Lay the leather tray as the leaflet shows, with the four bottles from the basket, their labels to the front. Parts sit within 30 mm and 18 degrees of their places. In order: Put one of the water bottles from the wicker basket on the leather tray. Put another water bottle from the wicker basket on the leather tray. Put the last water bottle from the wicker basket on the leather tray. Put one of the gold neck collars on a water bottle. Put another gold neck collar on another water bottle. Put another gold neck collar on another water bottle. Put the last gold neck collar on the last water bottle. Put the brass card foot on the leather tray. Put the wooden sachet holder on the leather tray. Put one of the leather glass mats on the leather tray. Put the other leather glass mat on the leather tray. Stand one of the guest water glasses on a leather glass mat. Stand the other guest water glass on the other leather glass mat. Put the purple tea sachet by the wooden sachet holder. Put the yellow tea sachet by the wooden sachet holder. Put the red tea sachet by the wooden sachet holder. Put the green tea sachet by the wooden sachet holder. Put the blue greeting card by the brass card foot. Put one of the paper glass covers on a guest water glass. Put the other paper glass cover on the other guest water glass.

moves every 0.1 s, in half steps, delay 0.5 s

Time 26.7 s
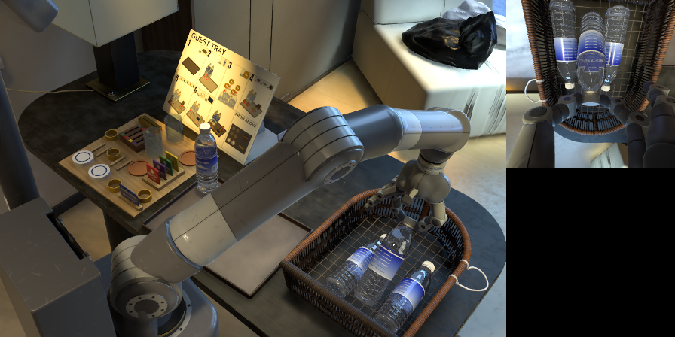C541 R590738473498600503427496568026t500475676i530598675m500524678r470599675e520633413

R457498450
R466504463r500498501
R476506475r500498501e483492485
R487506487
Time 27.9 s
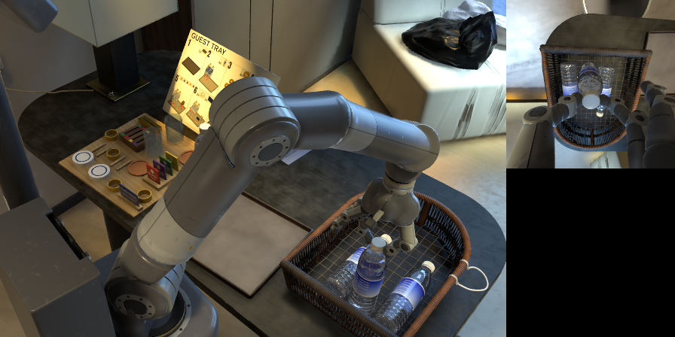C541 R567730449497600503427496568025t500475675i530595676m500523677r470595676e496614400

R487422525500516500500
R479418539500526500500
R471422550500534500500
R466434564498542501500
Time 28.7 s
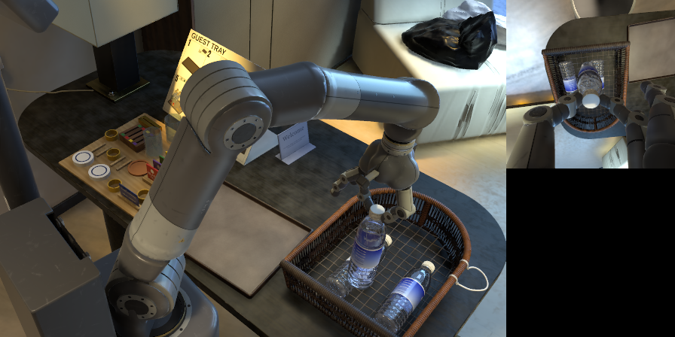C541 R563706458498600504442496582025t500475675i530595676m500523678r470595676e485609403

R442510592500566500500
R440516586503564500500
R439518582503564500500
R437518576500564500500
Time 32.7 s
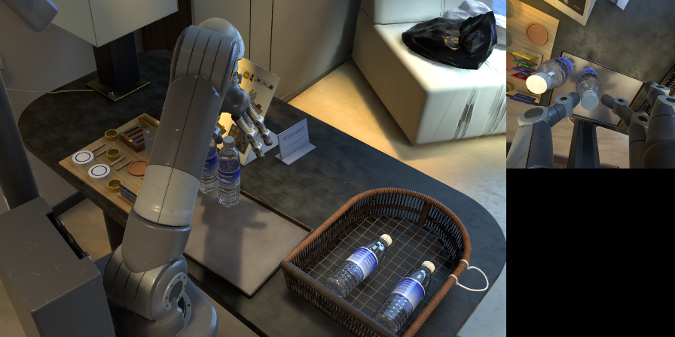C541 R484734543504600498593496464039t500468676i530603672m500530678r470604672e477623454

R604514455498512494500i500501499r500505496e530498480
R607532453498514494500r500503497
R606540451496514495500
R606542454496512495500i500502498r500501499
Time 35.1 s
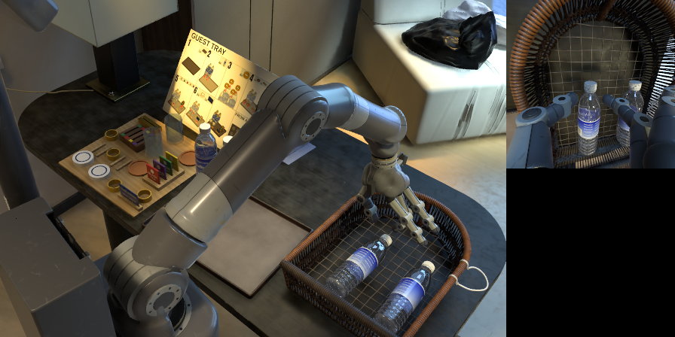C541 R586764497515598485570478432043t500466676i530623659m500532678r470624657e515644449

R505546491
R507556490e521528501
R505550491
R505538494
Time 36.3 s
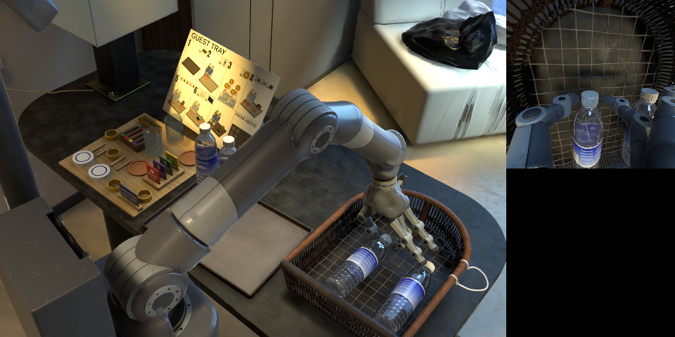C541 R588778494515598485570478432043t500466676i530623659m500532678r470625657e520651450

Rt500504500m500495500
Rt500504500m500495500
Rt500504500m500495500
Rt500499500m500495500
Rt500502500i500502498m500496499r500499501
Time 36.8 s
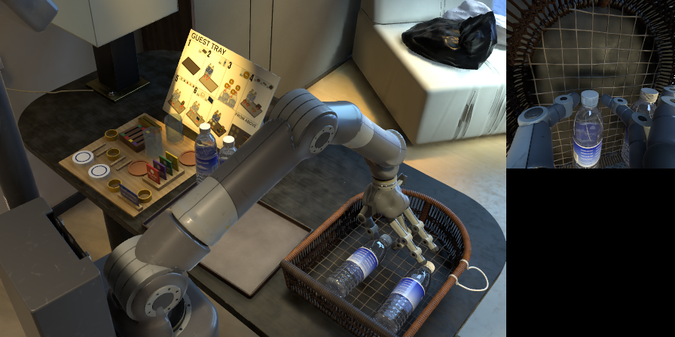C541 R588778494515598485570478432034t500470676i530622659m500527678r470625657e520651450

Rt500505498i500499500m500492497r500495504
Rt500509497i500495504m500488495r500493506
R500490500500502500500i500493506m500489496r500492506
R502472503t500509498i500494504m500488496r500492506
R502448503500504500500i500495503r500492506
R498430501502506499500i500496503r500492505
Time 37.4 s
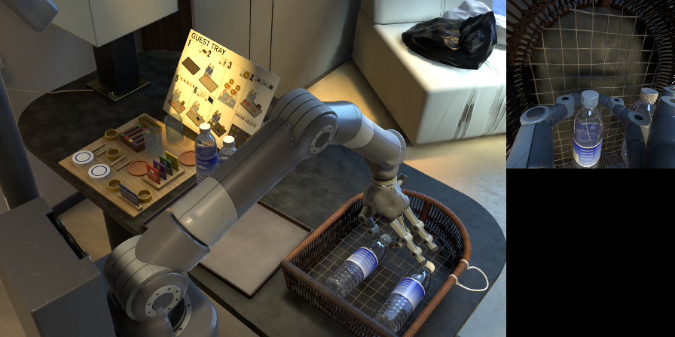C541 R588778494515598485570478432028t500471676i530622660m500523679r470624657e520651450

R492416493503508500500i500492505r500492505
R486402485502510503500i500493504r500492505
R476398473502510503500i500497502r500492505
R464404460502510503500i500497501r500492505e461432449
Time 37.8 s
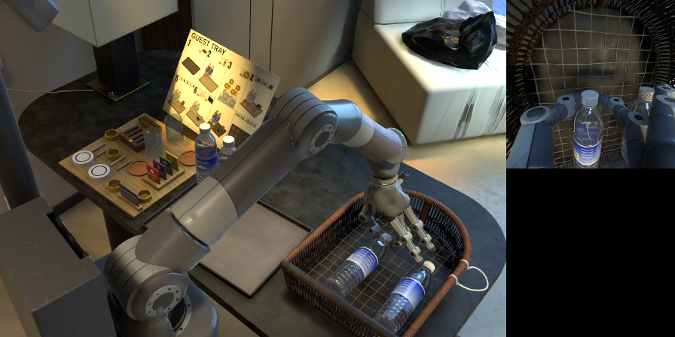C541 R588776494515598485569478431026t500472675i530613667m500522678r470616664e519650450

R451412449504508505500i500497502r500492504
R445422441505508506500i500498501
R437434435506508508500i500497501
R432446428506506508500i500499500r500498501
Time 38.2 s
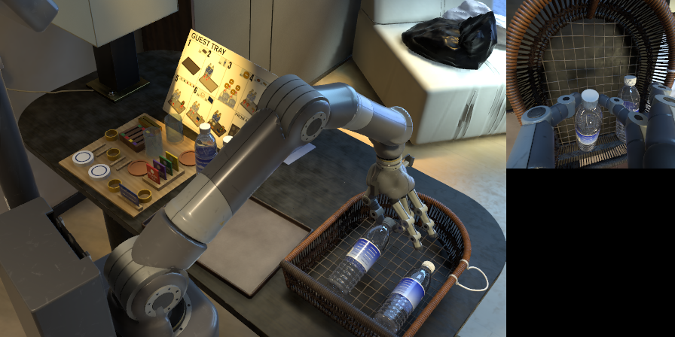C541 R586755492514598486564480426026t500473676i530604673m500522678r470605671e511636443

R434462427506504508500i500498501
R436476430505504506500i500496502
R444486440503502508500
R453494448503500508500
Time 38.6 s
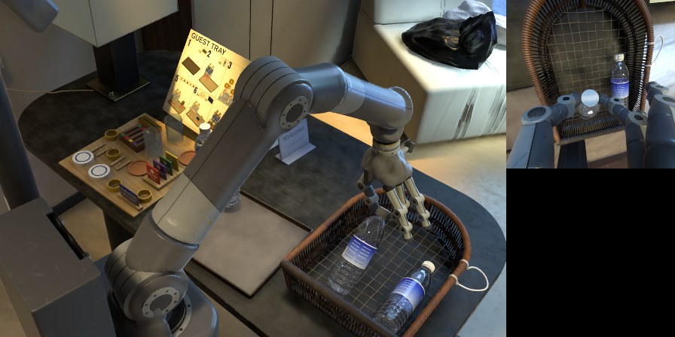C541 R576739482511599489560484422026t500473676i530602674m500522678r470597675e503624433

R464500460502500506500
R472502471501500504500
R484504482
R494504492501500502500t500505498i500499500m500492497r500499500
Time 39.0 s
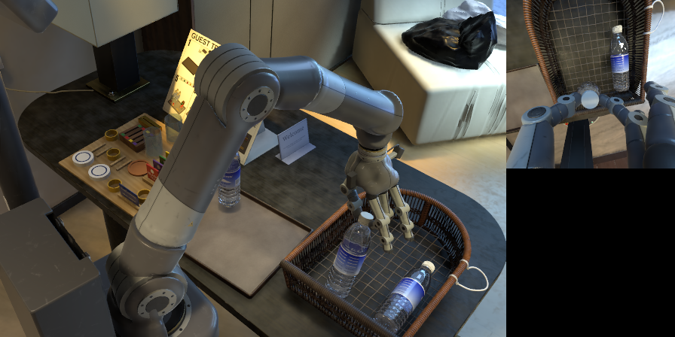C541 R560730466506600494558491419026t500473676i530598675m500522678r470595676e486611418

Rt500503499i500502499m500495498r500503498
Rt500504499i500504498m500494498r500505497
Rt500506498i500503498m500492497r500504498
R500494500t500509498m500487496
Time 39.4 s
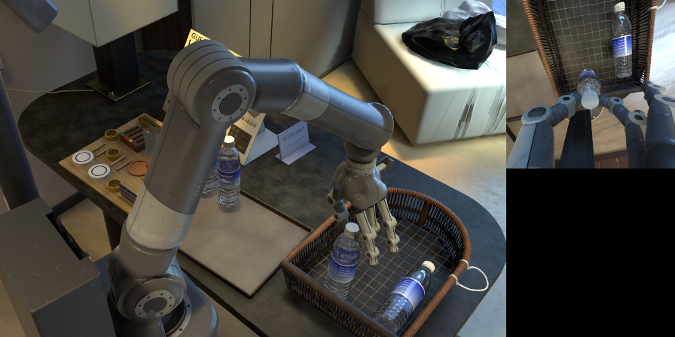C541 R553730458503600496558495419026t500473676i530596676m500522678r470595676e481608415

R500484500t500511496i500499500m500483494r500499501
R498466501t500510497i500498501m500485495r500497502
R495448504500496500500t500511496i500497502m500483494
R489434509500490500500t500512496m500481493r500497501
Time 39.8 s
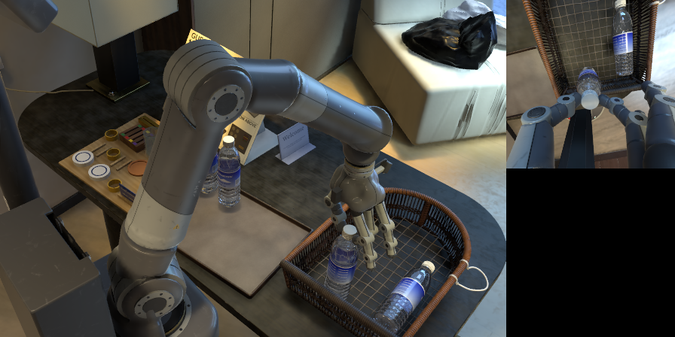C541 R553730457503600497558496419027t500473676i530598675m500523678r470597675e480608414

R481426515498484501500i500498501
R471422525498476501500t500513496
R462424532500466500500i500499500
R451432541500456500500
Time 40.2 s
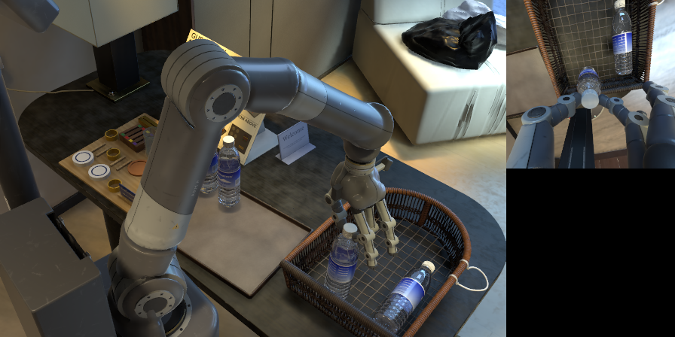C541 R552725457503600497558496419026t500473676i530597675m500522678r470597675e477607413

R437448549500448500500
R427466559498438501500
R420484564500430503500
R417502569500426503500
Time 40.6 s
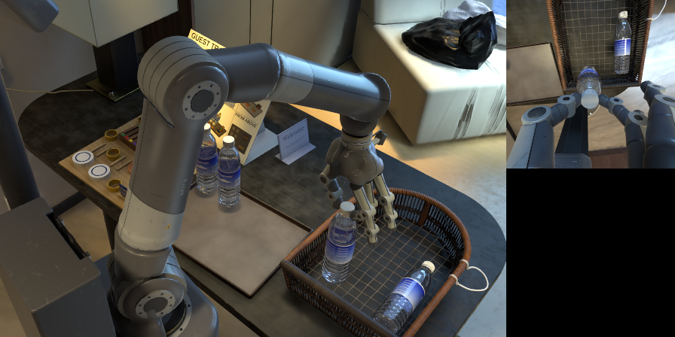C541 R547710462503600497570495429025t500473676i530595676m500522678r470595676e468605411

R412514570501424502500
R411520571501424502500
R411526571500424500500
R412528573500424500500
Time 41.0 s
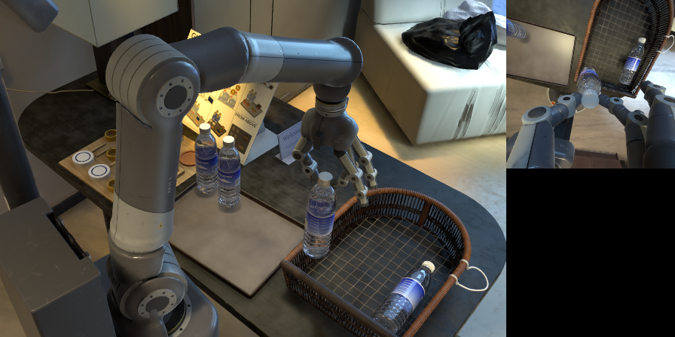C541 R533700473505600498594495466025t500474676i530595676m500522678r470595676e460603409

R414528571501424502500
R412528570501424502500
R412528570501424502500
R411528571501424502500
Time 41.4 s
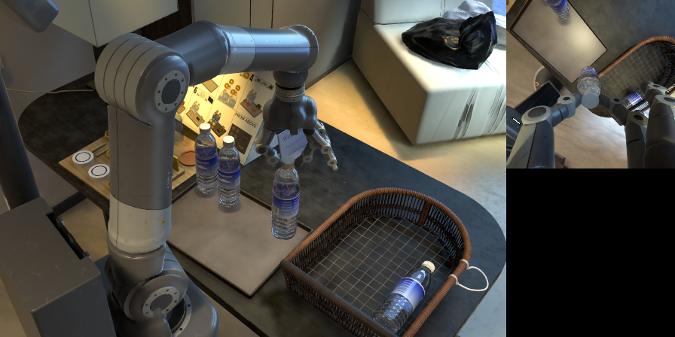C541 R514704489505600501597495524025t500474676i530595676m500522678r470595676e459603411

R414528571501424502500e538514546
R414530571503424500500
R415532570503424500500
R419534565501430502500
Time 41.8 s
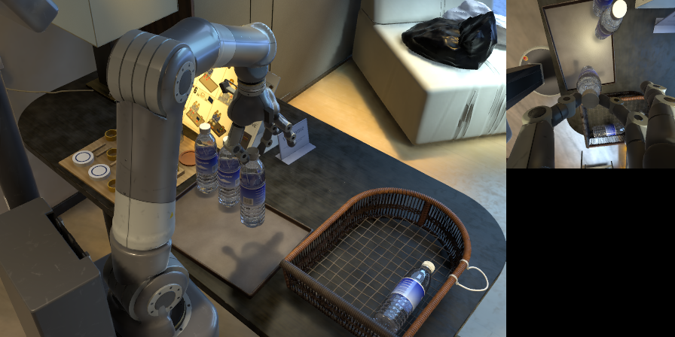C541 R494712505503600502567496574025t500474676i530595676m500522678r470595676e463605418

R427536559501438502500
R441536551501446502500
R451532541503456500500
R463528531503466500500
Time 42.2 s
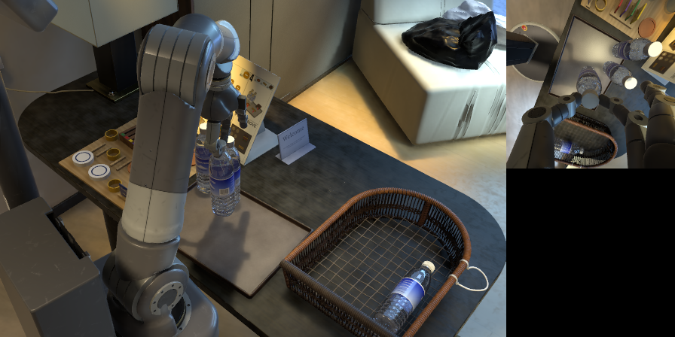C541 R477718519501600504521496598025t500474676i530595676m500522678r470595676e469608427

R471524522500476500500
R483518513500486500500
R494514505
R503506500503498500500
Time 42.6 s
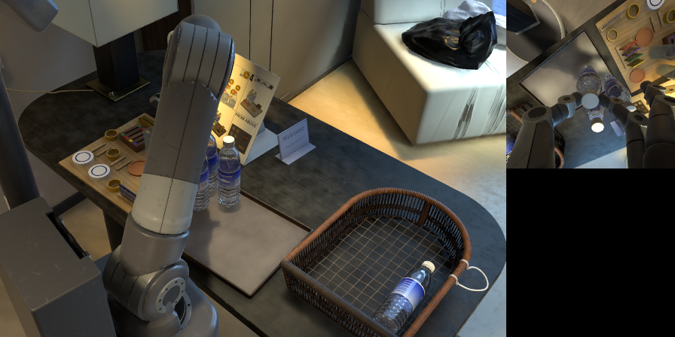C541 R459728534499600503468496595025t500474676i530595676m500522678r470595676e476617445

R508500501
R510500503
hold
hold
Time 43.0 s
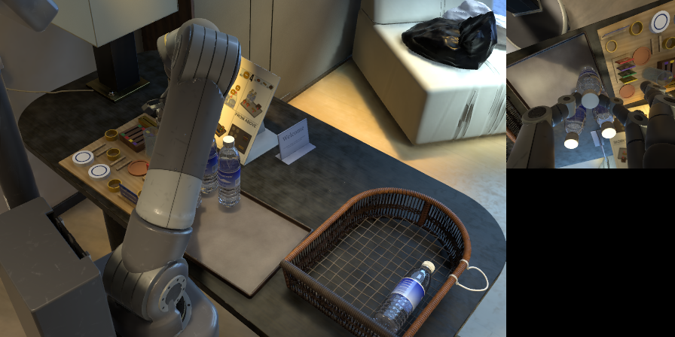C541 R454733538498600503454496589025t500474676i530595676m500522678r470595676e477620450

hold
Rt500512496m500482493
R500504500t500506498m500491497
Rt500499500m500500501
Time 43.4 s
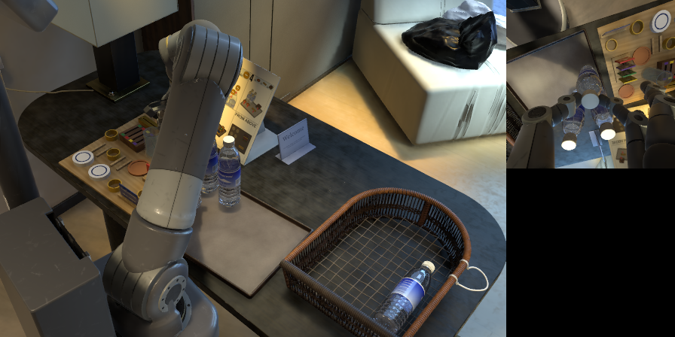C541 R455734539498600504453495588025t500474676i530595676m500522678r470595676e478620450

Rt500498500m500501500
R499502498t500497500m500503500
Rt500496500m500504499
R500502500t500492500i500510495m500509500r500510495
R500500500t500494500i500519489m500507500r500517491
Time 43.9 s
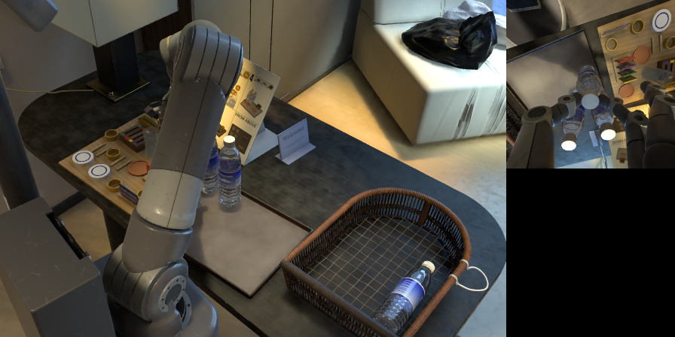C541 R455734539498600504453495588028t500472676i530595676m500523679r470595676e478620451

R500494500t500497500i500520488r500517490
R500474500i500518488r500516489
R504452499i500513491r500513491
R523432497i500508493r500509493
R548426496497498500500i500504496r500506495
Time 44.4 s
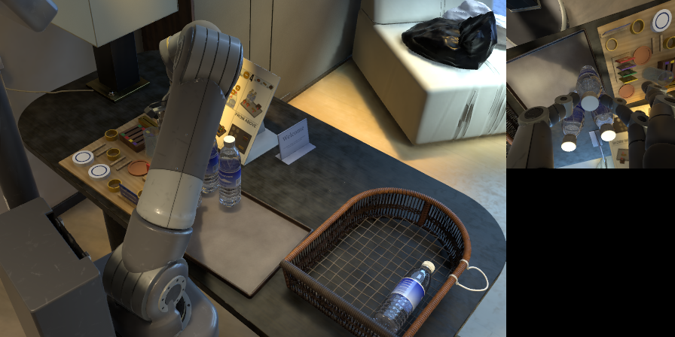C541 R455734539498600504453495588039t500467676i530600674m500529678r470600674e478621451

R581450493496494498500i500502498r500502498
R606484494496494498500r500505496
R618508493495494496500
R618522490493494498500
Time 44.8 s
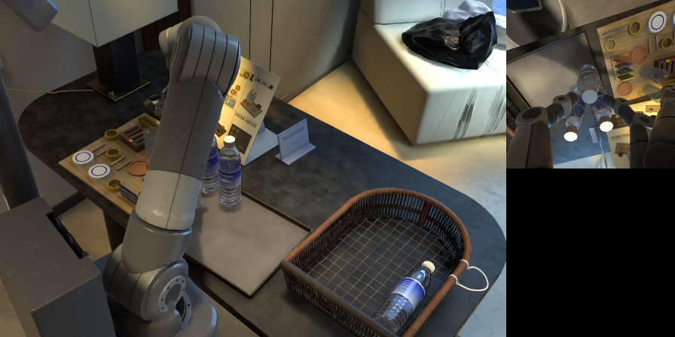C541 R456727539498600504453495588044t500465676i530622660m500532678r470620661e477619448

R615528485496494498500e548522501
R614530481496492495500
R610530473496492495500
R610532469495494496500
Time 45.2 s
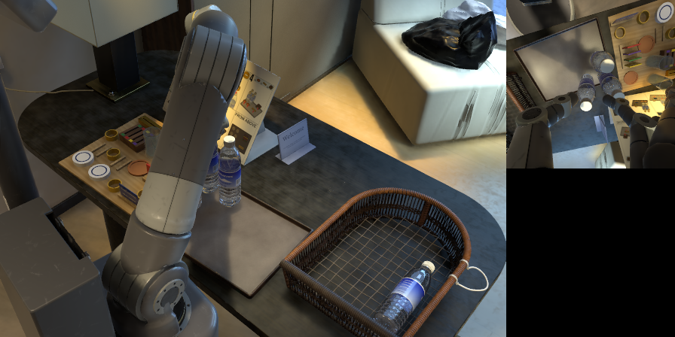C541 R475718538499600502450498586044t500465676i530624657m500532678r470622659e480617443

R609534461495494496500
R605532457496492495500
R601532450496492495500
R598532447496492495500
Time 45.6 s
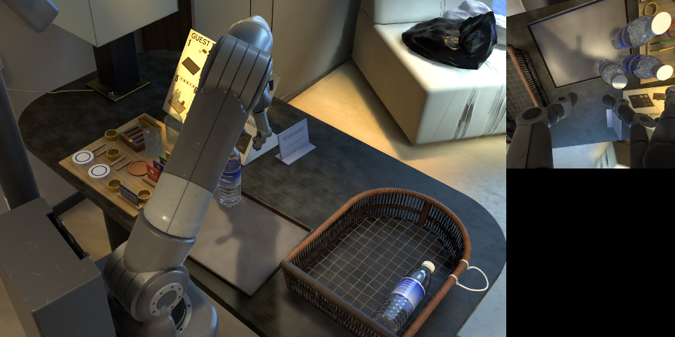C541 R503725533501600498444502583044t500465676i530624657m500532678r470625657e492622442

R599534444496492495500
R597534443496494495500
R596532441495494496500
R598532440495492496500e540520480
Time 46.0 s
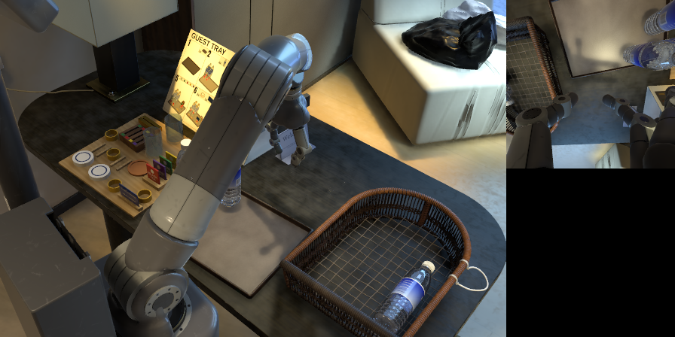C541 R527733523504600495439506579044t500465676i530624657m500532678r470625657e500625439

R599534442496492495500e541522478
R597534443496492495500e538524481
R594532442496492495500
R596532441496492495500
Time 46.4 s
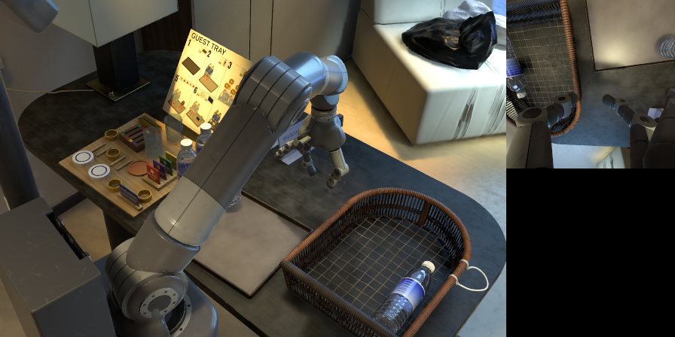C541 R549740510506599492435510576044t500465676i530624657m500532678r470625657e507628435

R596534441496494495500
R596534441496494495500
R593534444498492494500
R590534446498492494500
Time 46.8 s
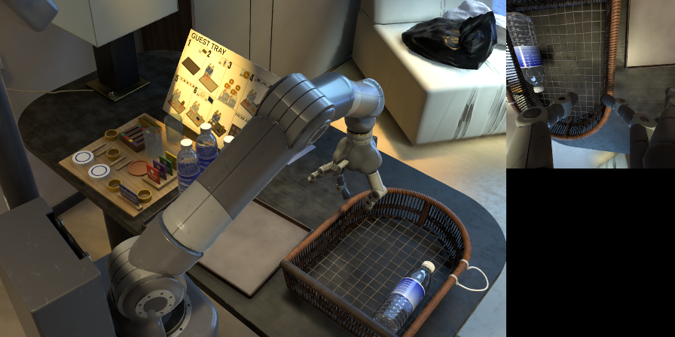C541 R568747499509599490431514571044t500465676i530624657m500532678r470625657e514632432

R577532453496494495500
R564530461496496495500
R543526474499496496500
R528520484
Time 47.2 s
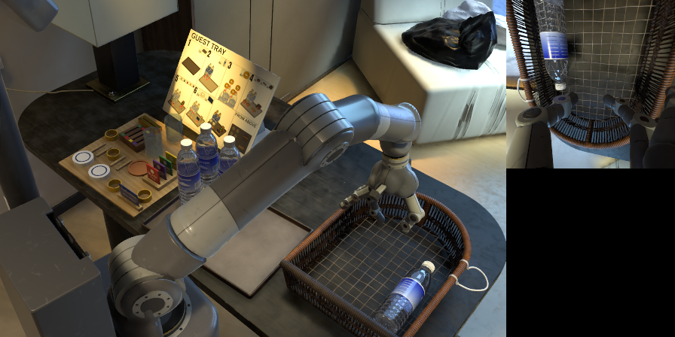C541 R589754486512598487428518567044t500465676i530624657m500532678r470625657e522639429

R514512492
hold
hold
hold
